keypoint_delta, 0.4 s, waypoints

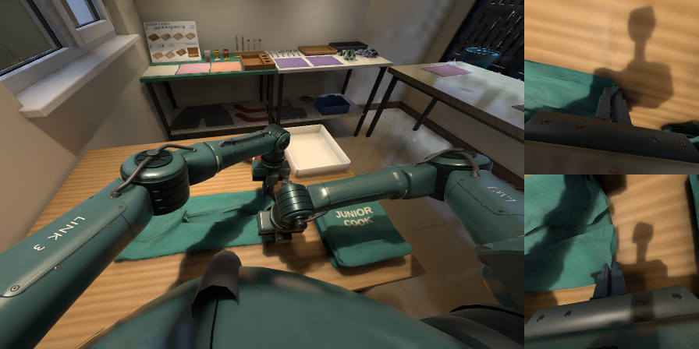R 33 496 249, -13 97 20, 99 10 13, 4. L 17 497 396, -9 99 -8, 99 10 11, 6. Base. Head -10 46. Camera 1312, 0 72 69, 100 0 0

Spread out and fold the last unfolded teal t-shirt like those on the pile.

R488455498506500499497500498 L488454498493500498505501500 B500500500
